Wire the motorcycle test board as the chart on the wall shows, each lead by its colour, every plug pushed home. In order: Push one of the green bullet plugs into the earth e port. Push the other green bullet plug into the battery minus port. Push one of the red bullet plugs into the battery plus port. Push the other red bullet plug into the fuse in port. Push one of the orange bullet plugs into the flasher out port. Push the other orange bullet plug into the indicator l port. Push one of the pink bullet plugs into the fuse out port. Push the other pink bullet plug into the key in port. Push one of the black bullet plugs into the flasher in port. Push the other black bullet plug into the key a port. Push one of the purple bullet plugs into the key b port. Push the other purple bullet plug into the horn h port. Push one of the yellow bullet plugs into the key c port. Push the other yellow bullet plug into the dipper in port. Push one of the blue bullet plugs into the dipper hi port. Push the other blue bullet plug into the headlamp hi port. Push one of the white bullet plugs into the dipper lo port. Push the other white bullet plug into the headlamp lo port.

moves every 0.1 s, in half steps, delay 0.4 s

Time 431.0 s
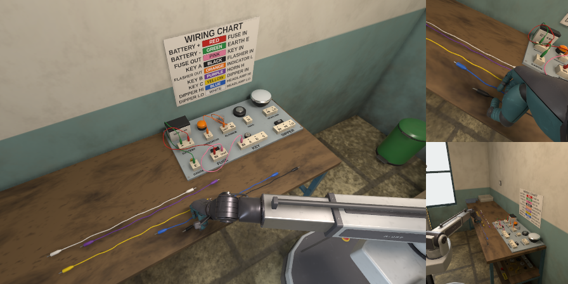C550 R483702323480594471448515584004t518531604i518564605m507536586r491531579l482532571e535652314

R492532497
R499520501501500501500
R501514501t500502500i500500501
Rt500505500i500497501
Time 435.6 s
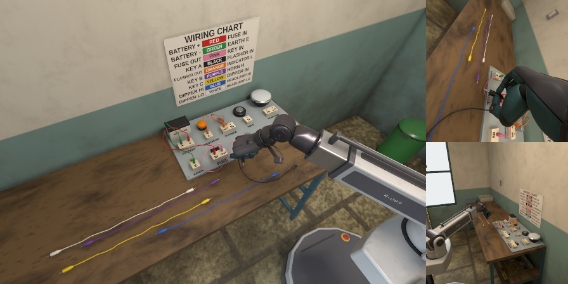C550 R528667376501596528400503492000t518537604i519556603m507532570r492529564l483531556e576623356

R478500622518466510500
R479500623517466511500
R479498623517464511500
R479502620516464513500
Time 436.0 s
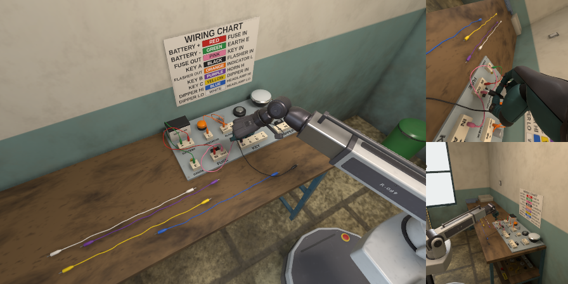C550 R525667402488590541406503466000t518537604i521556603m507532570r492529564l483531556e575624379

R480510619516462516500
R482524612516462518500
R486552588514462520500
R490576558513464518500
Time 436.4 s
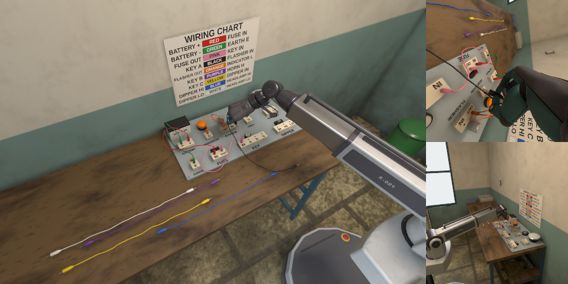C550 R520667428470583546418502443000t518537604i520556603m507532570r492529564l483531556e573626406

R497584528509476511500
R501574510504488507500t501508495i500494497
R501548499t501505497i499497499
R501526499
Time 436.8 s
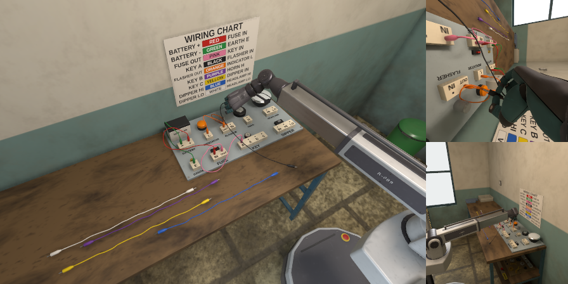C550 R515672451447573543437500422000t518537604i520556603m507532570r492529564l483531556e572635433

R501514501
R501510501
hold
hold
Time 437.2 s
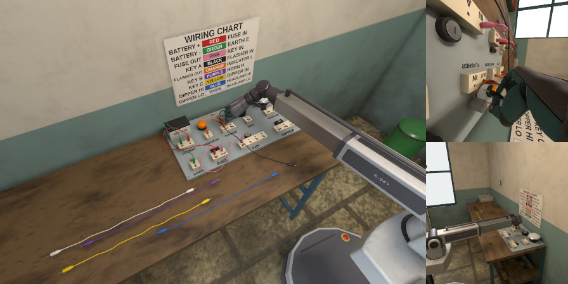C550 R514687454437568539447500415000t518537605i519557603m507532570r492529564l483531556e572651440

hold
hold
hold
R503500500
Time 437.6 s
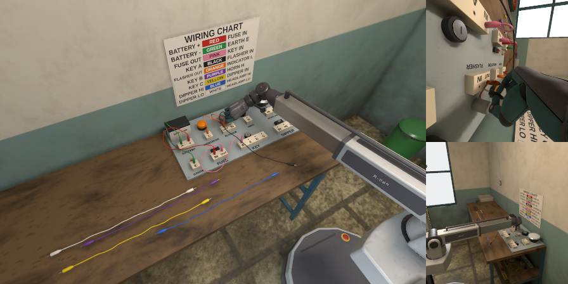C550 R514690454437568539447500415000t518537605i519557604m507532570r492529564l483531556e572653440

hold
hold
hold
R499506501
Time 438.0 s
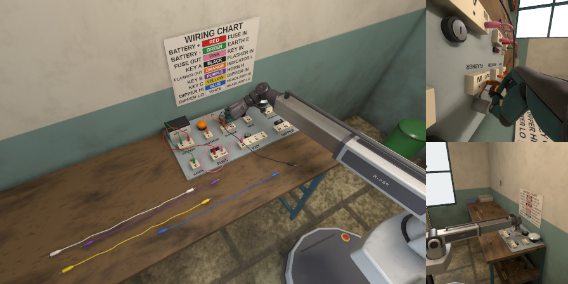C550 R514690454438568539447500415000t518537605i519557604m507532570r492529564l483531556e572653440

R496514501497500500500
R499514501
R501510501
hold
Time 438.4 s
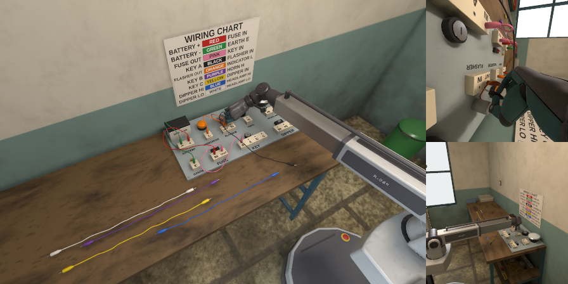C550 R514690454438568539447500415000t518537605i519557604m507532570r492529564l483531556e572653439

R501502501
Rt501506496i501494496
Rt501507496
Rt501508495i501493495
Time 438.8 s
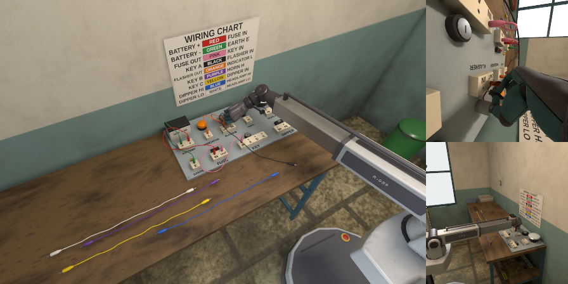C550 R513693454438568538447499415000t518537604i519557604m507532570r492529564l483531556e572655440

Rt502510494i502492495
Rt502511494i502491495
Ri502491495
Ri501492495
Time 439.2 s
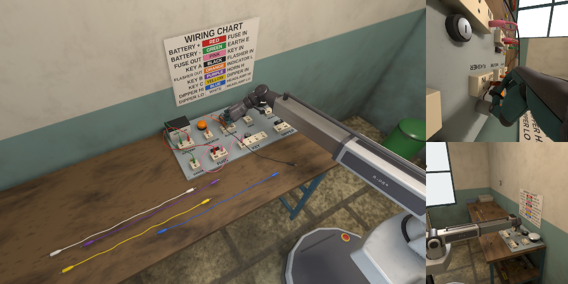C550 R513693454438568538447499415000t518537604i519557603m507532570r492529564l483531556e571655440

R504496501t501506496i499496498
R506494500497500500500t500504497i498498499m500500501l501500501
R506496500t500503497m500500503r499500500l501500503
R506500500499500501500i500498499m500500504r499500502l501500504
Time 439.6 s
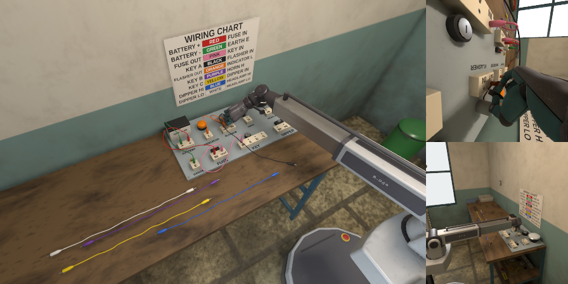C550 R513693454438568538447499415000t519537604i522556603m507532570r492529564l483531556e572656440

R504504501t500503498m500501505r499500503l500500505
R503506500501500501500m500501504r500501503l500500505
R506502500509500511500m500501504
R508498497514500523500r500500501l501500503
